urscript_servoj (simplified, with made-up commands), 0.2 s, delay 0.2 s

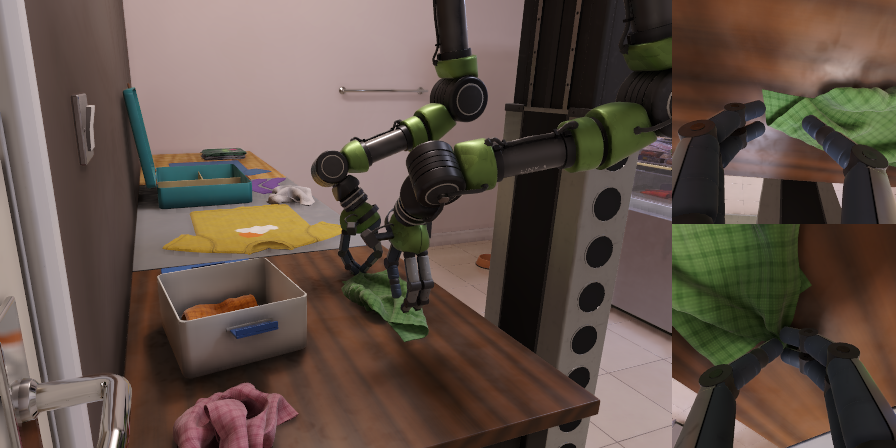R joints -1 -19 90 20 -106 30, 244 -183 16, 0 0 -100, 87 -50 0, 0, tips 0 -9 144, 12 4 146, -12 3 145. L joints -16 -27 105 41 -69 97, 270 97 72, 0 0 -100, 4 -100 0, 36, tips 0 27 146, 12 -26 147, -12 -26 147. Torso joints 793. Base. Camera 627 792 425, -31 -91 -28, -95 32 1
right: servoj([-0.0123, -0.3316, 1.5680, 0.3461, -1.8437, 0.5225])
right: rq_move(255)
right: set_thumb([0.000, -0.009, 0.144])
right: set_index([0.012, 0.004, 0.146])
right: set_middle([-0.012, 0.003, 0.145])
left: servoj([-0.2800, -0.4636, 1.8289, 0.7086, -1.2047, 1.6846])
left: rq_move(182)
left: set_thumb([0.000, 0.027, 0.146])
left: set_index([0.012, -0.026, 0.147])
left: set_middle([-0.012, -0.026, 0.147])
set_torso([0.793])
set_base([0.000, 0.000, 0.0000])

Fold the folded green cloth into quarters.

right: servoj([-0.0604, -0.4439, 1.7874, 0.4717, -1.8609, 0.7622])
right: set_thumb([0.000, 0.016, 0.129])
right: set_index([0.012, -0.015, 0.135])
right: set_middle([-0.012, -0.015, 0.135])
left: servoj([-0.2800, -0.4644, 1.8296, 0.7086, -1.2045, 1.6845])
